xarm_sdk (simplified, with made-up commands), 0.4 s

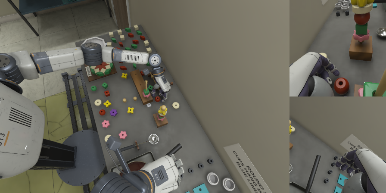R 574 -199 278, 0 0 -100, 98 20 0, 70, tips 15 5 124, 21 89 126, 4 90 126, -12 90 121, -28 92 108. L 671 155 26, -31 -28 -91, -67 74 0, 30, tips 15 -15 124, 15 -77 125, 6 -43 74, -10 -40 66, -22 -39 59. Camera 536 -194 773, 7 44 -89, 98 -18 -1
right.set_servo_cartesian([574.4, -199.2, 277.7, 179.9, -0.1, 101.6])
right.set_gripper_position(618)
right.move_thumb(15.1, 4.5, 124.3)
right.move_index(21.4, 89.2, 125.6)
right.move_middle(4.5, 89.5, 125.5)
right.move_ring(-12.2, 89.8, 121.4)
right.move_little(-27.9, 91.9, 108.3)
left.set_servo_cartesian([671.3, 155.1, 26.4, 179.9, -25.0, -137.8])
left.set_gripper_position(266)
left.move_thumb(14.9, -15.1, 124.4)
left.move_index(15.0, -77.0, 125.5)
left.move_middle(6.2, -43.2, 73.9)
left.move_ring(-9.9, -40.1, 66.0)
left.move_little(-21.7, -39.0, 59.3)

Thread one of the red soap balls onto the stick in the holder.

right.set_servo_cartesian([574.3, -199.1, 278.1, 179.9, -0.1, 101.7])
right.set_gripper_position(620)
right.move_thumb(15.2, 4.6, 125.0)
right.move_index(21.4, 89.4, 125.6)
right.move_middle(4.5, 89.7, 125.5)
right.move_ring(-12.1, 90.0, 121.4)
right.move_little(-27.8, 91.9, 108.3)
left.set_servo_cartesian([671.1, 154.9, 19.0, 180.0, -25.0, -137.8])
left.set_gripper_position(183)
left.move_thumb(14.9, -21.2, 124.4)
left.move_index(15.1, -69.1, 125.5)
left.move_middle(6.2, -43.2, 74.0)
left.move_ring(-9.9, -40.0, 65.9)
left.move_little(-21.5, -39.0, 59.4)
